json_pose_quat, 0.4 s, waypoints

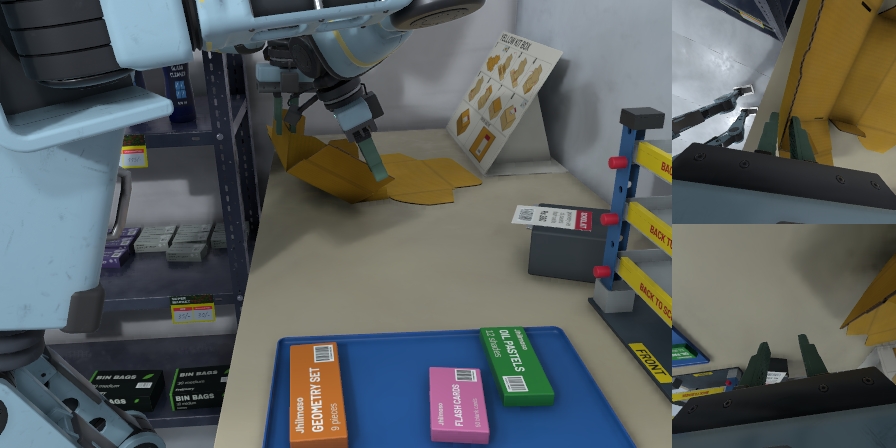R 493 -73 150, 35 -17 -92, 45 89 0, 40. L 492 214 161, -8 3 -100, 93 -36 -9, 16. Base. Camera -72 -806 454, 50 77 -40, 82 -56 -5
{"right": {"position": [0.493, -0.073, 0.150], "rotation": [0.192, 0.227, 0.954, -0.043], "gripper": 0.040}, "left": {"position": [0.492, 0.214, 0.161], "rotation": [0.038, -0.824, -0.565, 0.025], "gripper": 0.016}, "base": [0.000, 0.000, 0.000]}

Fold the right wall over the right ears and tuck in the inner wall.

{"right": {"position": [0.494, -0.073, 0.150]}, "left": {"position": [0.490, 0.215, 0.141], "rotation": [0.079, -0.822, -0.561, 0.055], "gripper": 0.000}, "base": [0.000, 0.000, -0.001]}
